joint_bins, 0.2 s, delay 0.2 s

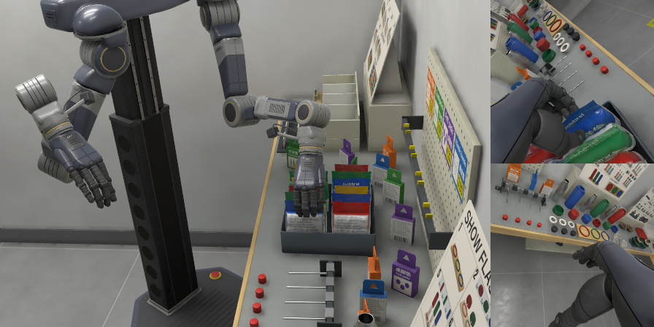R joints 104 37 -41 120 62 -109 -22, 291 -446 1108, 0 -1 -100, 100 0 0, 96, tips 15 -12 123, 21 106 124, 4 106 125, -13 107 122, -28 104 102. L joints -30 37 21 66 16 -77 -53, 549 -34 928, 0 0 -100, -47 88 0, 25, tips 15 -27 124, 21 -67 125, 4 -67 125, -12 -67 122, -28 -69 109. Torso joints 696. Base. Camera 1258 -972 1708, -61 63 -48, 75 65 -9

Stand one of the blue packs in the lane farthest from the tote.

128 128 128 128 128 128 128 255 128 128 128 128 128 128 128 128 128 128 128 128 128 128 128 129 126 128 122 130 135 125 67 128 128 128 128 128 128 128 128 128 128 128 128 128 128 128 128 128 128 128
